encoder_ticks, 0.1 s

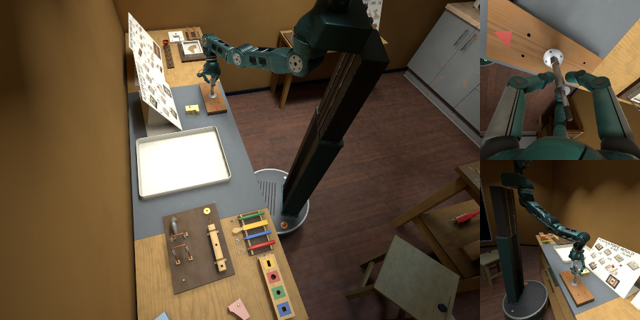R joints 40 59 29 14 -113 30, 507 -349 932, 7 -19 -98, 37 -91 21, 22, tips 0 -19 153, 17 10 152, -17 10 152. Torso joints 729. Base. Camera 242 840 1863, 2 -58 -82, -99 -13 6
2506,2721,2373,2202,768,2391,22,0,-19,153,17,10,152,-17,10,152,729,0,0,2048

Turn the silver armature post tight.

2492,2753,2304,2049,762,2060,22,0,-19,153,16,9,152,-17,10,152,729,0,0,2048
